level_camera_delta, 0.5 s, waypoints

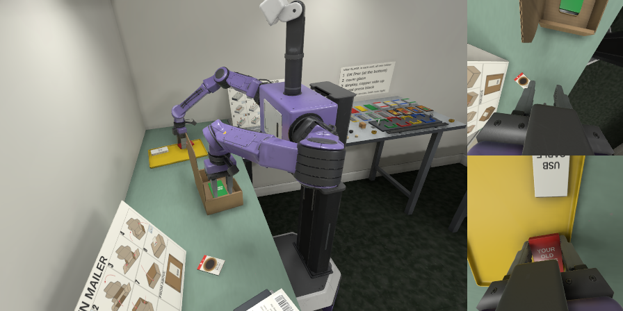R -373 732 1397, -8 100 -4, -52 0 85, 57. L -78 544 686, -3 100 -1, 94 3 33, 40. Base. Camera 1555, -4 51 86, 100 7 0

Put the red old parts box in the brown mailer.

R543437443500482500498 L500500500
